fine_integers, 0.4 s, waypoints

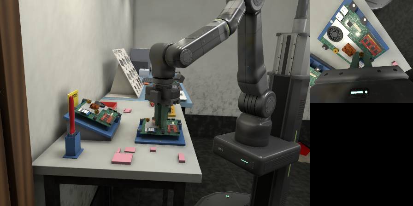R 545 -15 51, 0 0 -100, -31 95 0, 13. Camera 988 629 309, -53 -82 -24, -85 53 4
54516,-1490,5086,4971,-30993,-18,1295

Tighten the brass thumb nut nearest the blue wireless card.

54502,-1494,5021,4969,-30985,-20,2795
